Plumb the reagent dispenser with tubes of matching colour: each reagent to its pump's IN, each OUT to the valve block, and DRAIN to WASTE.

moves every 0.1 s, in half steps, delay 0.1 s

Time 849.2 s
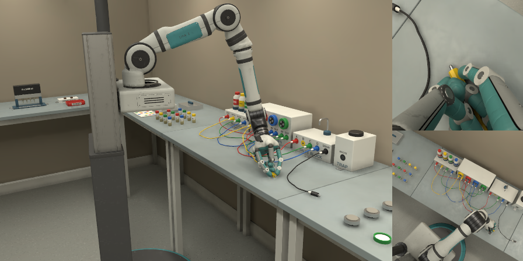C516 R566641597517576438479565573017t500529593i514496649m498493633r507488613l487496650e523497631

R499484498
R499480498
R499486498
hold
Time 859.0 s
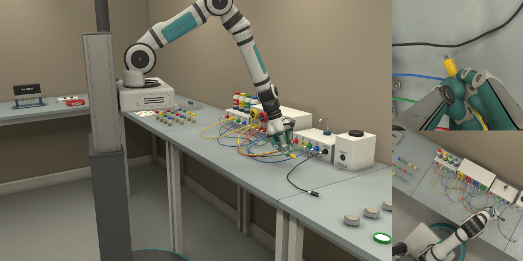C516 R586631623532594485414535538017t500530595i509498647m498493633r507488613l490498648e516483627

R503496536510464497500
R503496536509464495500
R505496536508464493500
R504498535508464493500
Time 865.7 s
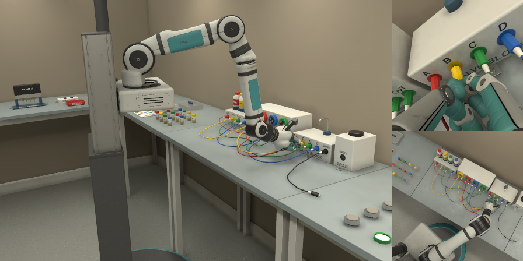C516 R604631654579541546466591477017t500530593i509509645m497494633r507488611l490507645e528508624

R524488513r505495482
hold
hold
R513496506t500497505i498494501r503497493l501494501
R503500501501500497500t500497506
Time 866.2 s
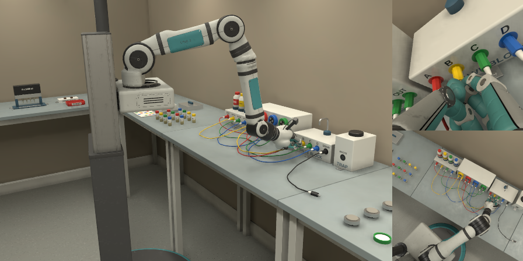C516 R604631654579541546466591477017t500530593i509510645m497494633r507489611l490507645e528508624

R496500498494500513500
R492498495486498527500i498496500r503497493l502496500
R492496495487498522500t500499507i497499499l502499499
hold
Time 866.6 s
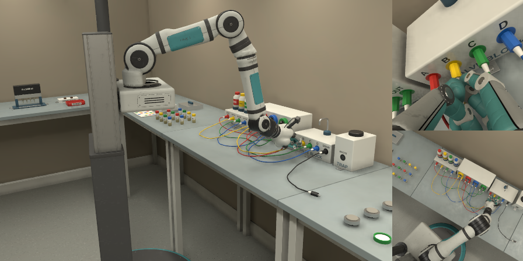C516 R603632654573553544456585471017t500529594i510505646m498493633r507488612l489502647e526502624

hold
hold
Rt500498505i504499501r503497494l496499501
Rt500497504r503497493
hold
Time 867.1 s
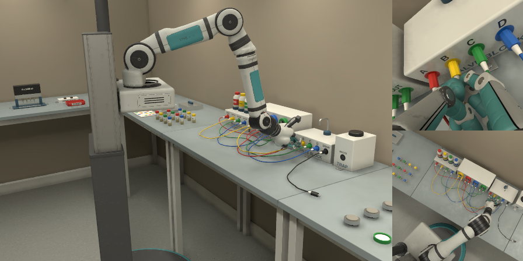C516 R603632653572554544455584470017t500530594i510505647m498494633r507489613l488502647e526501624

Rt500498505i503496501l497497501
Ri502494500l498496500
Ri502493500l498495500
Rt500498506i502494500l498496500
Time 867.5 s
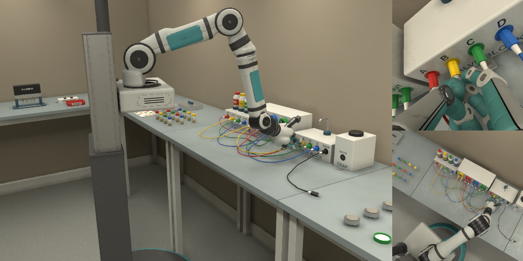C516 R603632653572554544455584471017t500530594i513500647m498493633r507488613l485498647e526501624

Ri503496500l500498499
Ri501498499
Rr503498493
Rt500498504r503497493l500499500
Ri500499500
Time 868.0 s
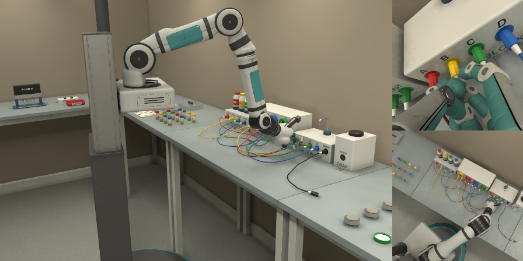C516 R603632653572554544455584471017t500529593i515495646m498493633r507489613l485495646e526501624

R496496498t500498507r506494482
R483484491502502503500
R470470481504502511500
R456458466511504526500r505495482
R450458451516508542500t500498506
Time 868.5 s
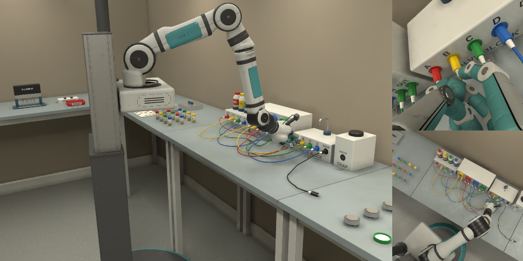C516 R597627650568559545447581475018t500530594i515495646m498493633r507488611l485495646e523493621

R460470433513516548500
R474484418508522549500
R484494410501526544500
R489498411494530536500
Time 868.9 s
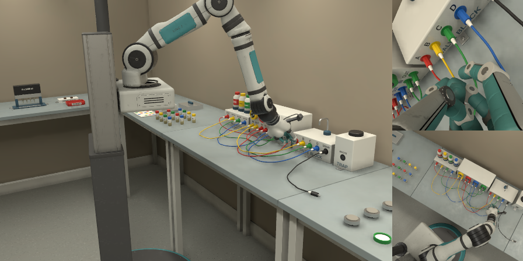C516 R590623634551576540420559490017t500530592i515495646m498493633r507489611l485495646e516483612

R491500415492530533500r505494482
R491502419489532528500
R491500419484534521500
R488500421484536516500
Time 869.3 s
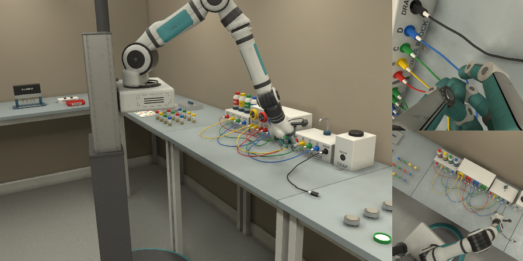C516 R588624613542589520409541508018t500530593i515495646m498493633r507488611l485495646e514480608

R487504408479542512500
R485506393475550508500
R485506393475550505500
R484506403478546502500
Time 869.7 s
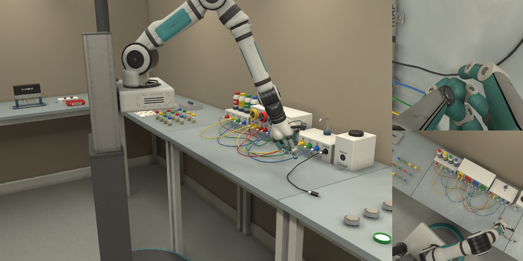C516 R585626591539592492414539533018t500530592i515495646m498493633r507489611l485495646e512479606

R485506409477544497500
R487506412477540493500
R487508412478540490500
R489514416480538486500
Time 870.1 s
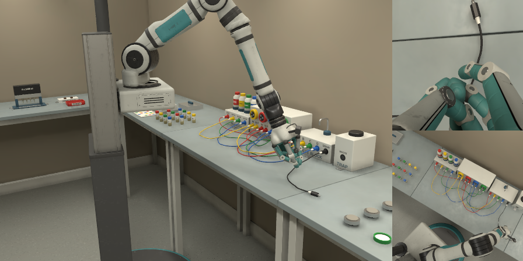C516 R583627571537587467428549549018t500530593i515495646m498493633r507488611l485495646e514481603

R500528426483532480500
R506538440487526475500
R510538462491518477500
R508530482495510484500
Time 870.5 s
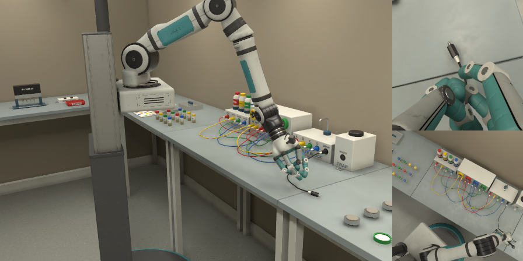C516 R585634560543577454446563555018t500530593i515495646m498493633r507488611l485495646e519491599

R501516495
hold
hold
R498498501
hold
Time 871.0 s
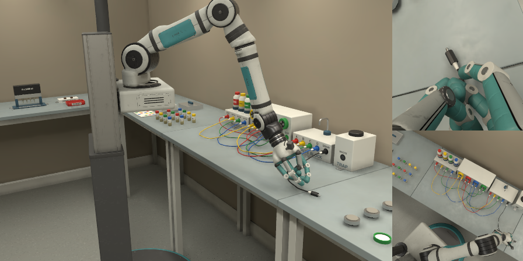C516 R585635559544577453447564556018t500530593i515495646m498493633r508488611l485495646e520493599

hold
R499498503
hold
R498498501
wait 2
Ri506498500l494498500
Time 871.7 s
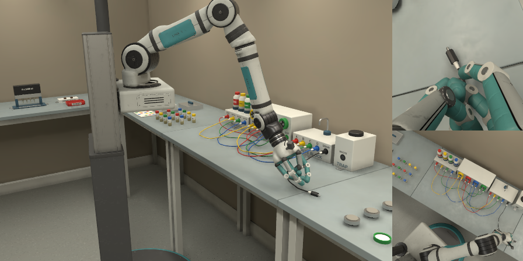C516 R585635559544577453447564555018t500530592i515495646m498493633r507488611l485495646e520493599

hold
hold
hold
hold
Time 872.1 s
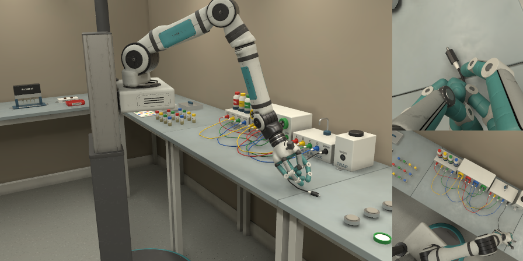C516 R585635559544577453447564555018t500530592i521493646m498493633r507488611l479493646e520493599

hold
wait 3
R507502491t500497505r503497493
R515506482t500497505
R521512476t500497506r503497493
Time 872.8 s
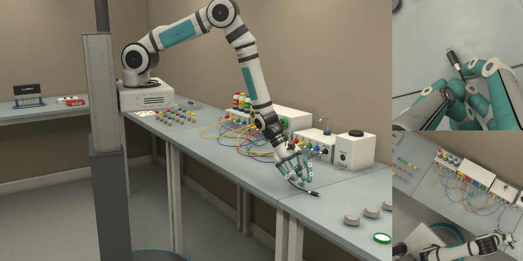C516 R587637557544577453447564555017t500529592i521493646m498493633r507488611l479493646e520495598

R524514474r503497494
R522516475t500498507
R517516481t500498507
R509516488t500499507
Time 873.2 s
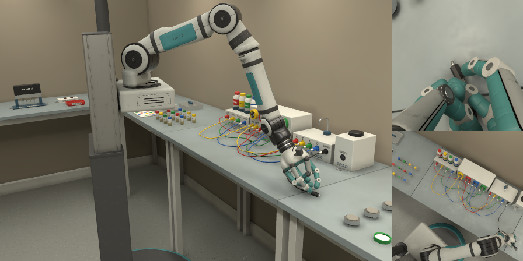C516 R592640553544577453447564556017t500529594i521493646m498493633r507488612l479493646e522500595

R504516495
hold
R498502501t500498505r503498494
Rt500497504
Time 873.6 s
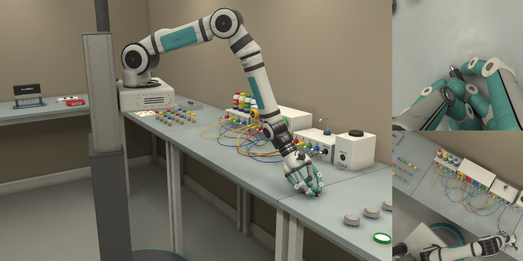C516 R592642552544577453447564555018t500530593i521493646m498493633r507488613l479493646e523502594

hold
R497498499
Rt500498506
hold
Rt500499507i497501500r503498494l503501500
hold
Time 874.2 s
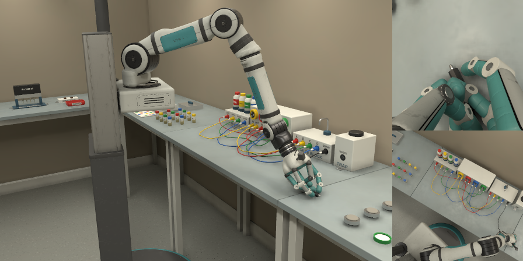C516 R592642552544577453447564556018t500529594i521493646m498493633r507488612l479493646e523502594

hold
Ri497501500l503501500
Rt500498505i497501500l503501500
Rt500497504i497501500l503501500
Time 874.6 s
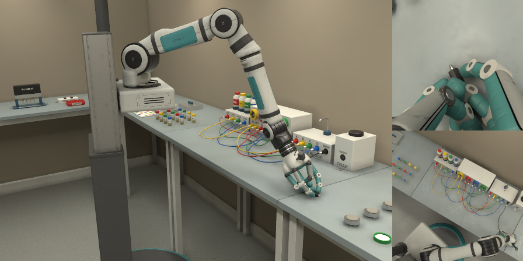C516 R592642552544577453447564555018t500530593i517494646m498493633r507488613l483494647e523502594

Ri497501500l503501500
Ri497501500l503501500
Rt500498506i497501500l503501500
Ri497501500l503501500
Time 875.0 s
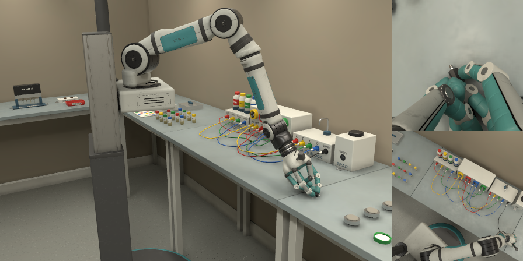C516 R592642552544577453447564555017t500529593i514495647m498493633r507488613l486495647e523502594

Rt500499507i497502500l503501500
hold
Ri497502500l503502500
hold
R498496501t500498505
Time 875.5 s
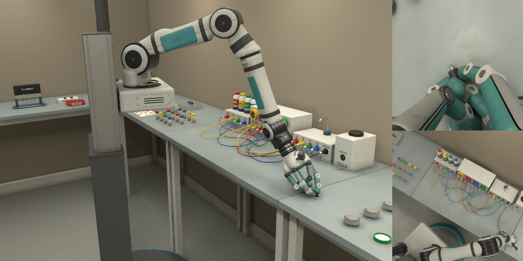C516 R592642552544576453447564555017t500530594i514496648m498493633r507489613l487496648e523502594

R498494501t500497504
R500492500l503501499
R499486498
R497478499
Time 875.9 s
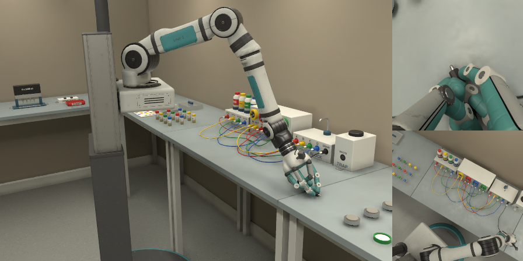C516 R592640552544577453447564555017t500529593i514497648m498493633r507488613l487497649e522501594

R498476501
R498484501
hold
hold
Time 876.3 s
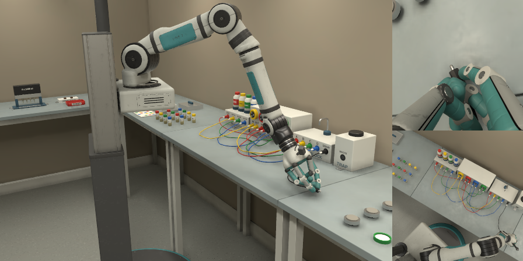C516 R592638552544577453447564555017t500529593i514497649m498493633r507488612l487497649e521498595

R506496506501494502500
R513494511501488506500
R523492519502480508500
R531492525504472511500
